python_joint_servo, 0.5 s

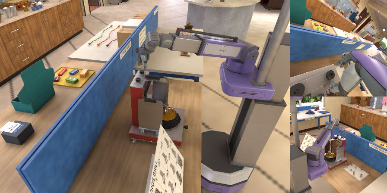R joints -30 104 147 -37 -97 77, 655 229 452, 0 0 -100, 59 -80 0, 55, tips 15 13 122, 24 82 123, 6 83 123, -8 32 77, -18 32 69. Torso joints 707. Base. Camera 401 1303 1021, 18 -79 -59, -98 -21 -1
arm.servo_j([-0.527, 1.808, 0.147, -0.642, -1.695, 1.344])
arm.gripper.move(0.055)
arm.move_thumb(0.015, 0.013, 0.122)
arm.move_index(0.024, 0.082, 0.123)
arm.move_middle(0.006, 0.083, 0.123)
arm.move_ring(-0.008, 0.032, 0.077)
arm.move_little(-0.018, 0.032, 0.069)
torso.move(0.707)
base.move(0.000, 0.000, 0.000)

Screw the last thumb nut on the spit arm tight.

arm.servo_j([-0.551, 1.947, 0.091, -0.662, -1.819, 1.277])
arm.gripper.move(0.060)
arm.move_thumb(0.015, 0.010, 0.122)
arm.move_index(0.023, 0.085, 0.123)
arm.move_middle(0.006, 0.086, 0.123)
arm.move_little(-0.018, 0.033, 0.070)
